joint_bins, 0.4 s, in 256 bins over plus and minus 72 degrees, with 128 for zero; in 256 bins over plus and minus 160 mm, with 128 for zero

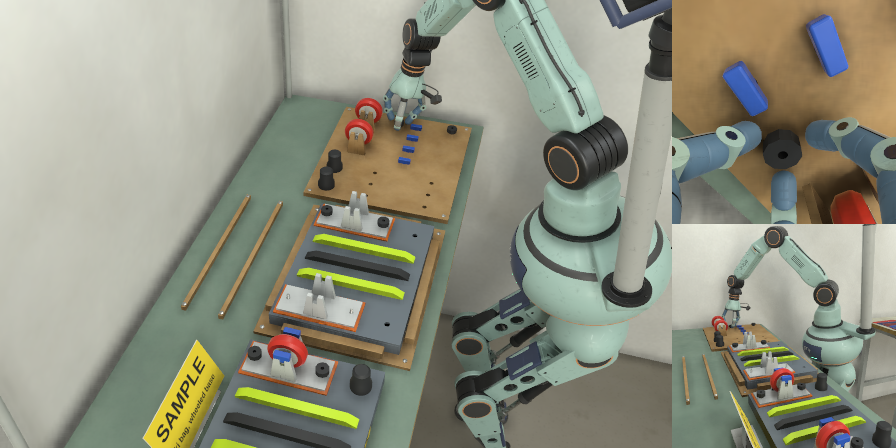R joints 53 34 100 24 37 -92, 316 -413 19, 14 0 -99, 93 35 13, 35, tips 0 -25 146, 22 12 147, -22 13 147. Torso joints 234. Base. Camera 384 1141 1074, 5 -73 -68, -100 -7 1

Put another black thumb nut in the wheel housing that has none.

128 128 128 128 128 128 44 128 131 129 124 126 128 132 125 128 128 128 128 128
